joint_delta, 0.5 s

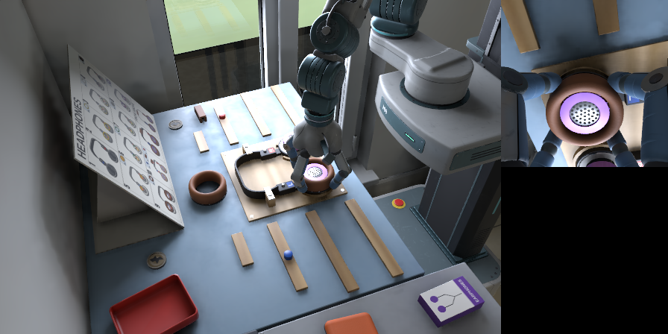R joints 81 -118 34 109 0 37 94, 387 63 31, 0 0 -100, 54 -84 0, 80, tips 0 -49 157, 49 0 157, 0 50 157, -50 0 157. Torso joints 553. Camera 716 716 768, -19 -69 -70, -95 31 -5

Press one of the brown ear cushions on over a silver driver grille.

R499502495504499501501501t500498500i502500500m500502500r498500500
